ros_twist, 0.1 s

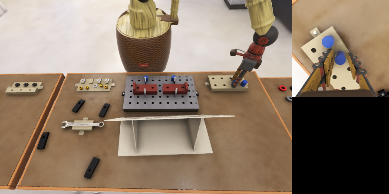R 382 518 53, 0 1 -100, 87 -50 0, 35. Base. Camera 958 61 709, -59 -4 -81, -2 100 -4

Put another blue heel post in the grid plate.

twist: {linear: {x: 0.000, y: 0.000, z: 0.000}, angular: {x: 0.00, y: 0.00, z: 0.00}}
gripper: {position: 0.019}
cmd_vel: {linear: {x: 0.000, y: 0.000}, angular: {z: 0.00}}
